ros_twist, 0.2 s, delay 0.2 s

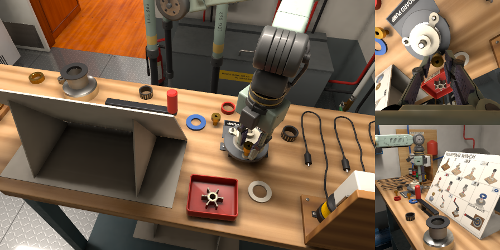R 698 266 90, 0 0 -100, 57 82 0, 30. Base. Camera 1083 185 587, -63 -10 -77, -18 98 2

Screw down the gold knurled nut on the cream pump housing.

twist: {linear: {x: 0.000, y: 0.000, z: 0.000}, angular: {x: 0.00, y: 0.00, z: -0.03}}
gripper: {position: 0.000}
cmd_vel: {linear: {x: 0.000, y: 0.000}, angular: {z: 0.00}}
